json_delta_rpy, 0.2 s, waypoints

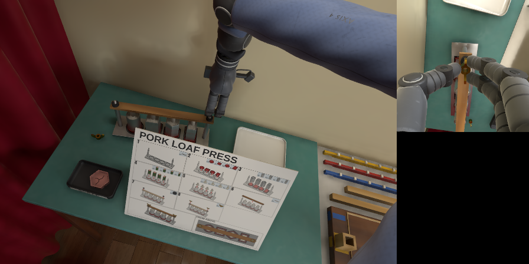R 789 -238 1016, 0 0 -100, -100 -7 0, 7, tips 0 -14 176, 15 14 178, -15 16 178. Base. Camera 285 -190 1608, 56 -2 -83, 16 -98 13

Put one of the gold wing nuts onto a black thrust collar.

{"arm": {"position": {"x": -0.4, "y": -0.5, "z": -11.9}, "rotation": {"roll": 0.2, "pitch": 0.1, "yaw": 0.1}, "grip": 0.00, "thumb": {"thumb_x": 0.0, "thumb_y": 3.1, "thumb_z": -1.1}, "index": {"index_x": 0.0, "index_y": -2.0, "index_z": -1.0}, "middle": {"middle_x": 0.0, "middle_y": -4.0, "middle_z": -1.5}}}
